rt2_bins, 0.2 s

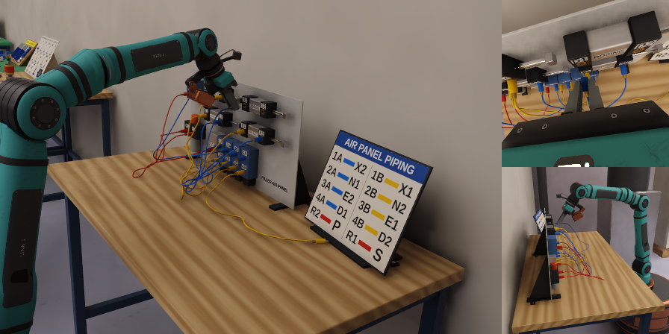R 741 378 294, 54 12 -84, 21 -98 0, 13. Base. Camera 193 -1059 617, 38 87 -32, 92 -38 5

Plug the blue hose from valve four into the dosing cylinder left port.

0 132 129 130 128 128 128 255 128 128 128
